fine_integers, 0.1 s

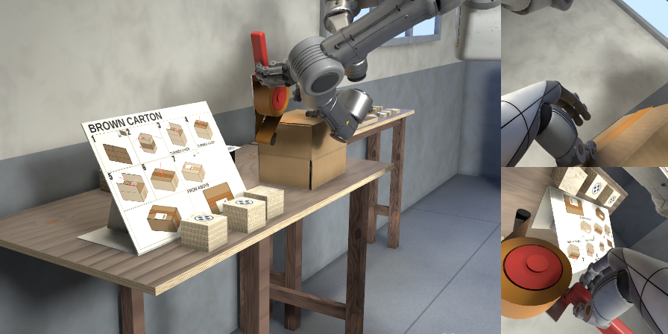R 598 122 343, 98 -19 0, 16 84 -52, 17, tips 16 34 134, 26 69 136, 7 65 135, -11 62 130. L 555 -140 219, 66 -48 -58, -47 34 -81, 35, tips 15 -27 131, 25 -79 135, 6 -78 135, -11 -80 131. Base. Camera 52 1675 485, 34 -91 -24, -94 -35 0
59850,12172,34328,-2845,15762,-5782,1695,1584,3398,13393,2623,6900,13572,654,6526,13529,-1148,6243,13024,55532,-14037,21866,-11294,22012,-11342,3513,1498,-2716,13125,2500,-7871,13527,625,-7825,13512,-1107,-7962,13077,0,0,0

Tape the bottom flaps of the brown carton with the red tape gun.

59836,11763,34822,-2955,15791,-5873,171,1284,5995,12395,2311,4977,12883,578,5442,13028,-1140,6147,13001,55605,-13985,21294,-11250,21940,-11415,5201,1193,-1088,13237,2513,-7894,13498,623,-7839,13517,-1104,-7969,13073,2,-1,3
